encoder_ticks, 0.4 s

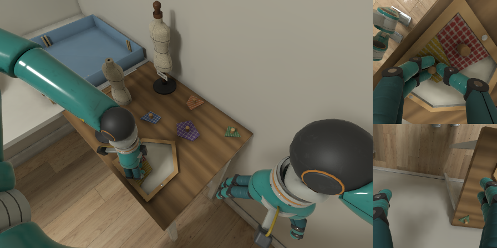R joints 134 72 -69 125 121 -96 -3, 364 -131 1006, 0 0 -100, 0 100 0, 126, tips 0 -75 146, 12 74 147, -12 74 147. L joints 145 79 -121 141 -85 61 114, 350 191 830, 0 -1 -100, 86 51 0, 3, tips 0 10 146, 12 -8 146, -12 -12 146. Torso joints 363. Base. Camera 213 -56 1418, 49 29 -82, 53 -85 2
3573,2864,1263,3474,3420,956,2011,126,0,-75,146,12,74,147,-12,74,147,3702,2941,674,3656,1085,2739,3344,3,0,10,146,12,-8,146,-12,-12,146,363,0,0,2048

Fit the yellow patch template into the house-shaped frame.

3575,2865,1264,3473,3421,955,2011,126,0,-75,146,12,74,147,-12,74,147,3738,2950,667,3656,1119,2749,3328,16,0,19,146,12,-17,146,-12,-21,146,362,0,0,2048
